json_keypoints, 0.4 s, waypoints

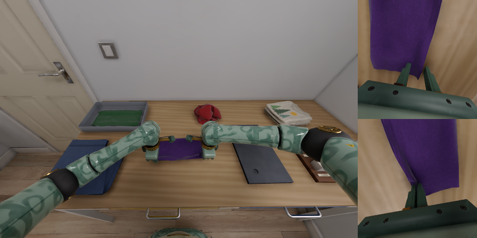R 457 -127 22, 12 0 -99, 99 1 12, 2. L 440 112 27, 5 0 -100, -100 1 -5, 34. Base. Head 0 46. Camera 146 0 598, 70 0 -72, 0 -100 0
{"right": {"points": [442.1, -127.1, 141.0, 445.6, -126.9, 20.6, 467.9, -126.6, 23.3]}, "left": {"points": [433.6, 112.0, 146.5, 412.9, 112.3, 25.2, 467.1, 112.0, 28.1]}, "base": [0.0, 0.0, 0.000], "head": [-0.001, 0.800]}

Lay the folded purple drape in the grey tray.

{"right": {"points": [441.9, -127.4, 140.0, 446.9, -127.2, 19.6, 466.8, -126.9, 22.1]}, "left": {"points": [422.1, 111.8, 149.2, 392.6, 112.2, 27.5, 464.3, 111.9, 31.2]}, "base": [0.0, -0.1, 0.000]}
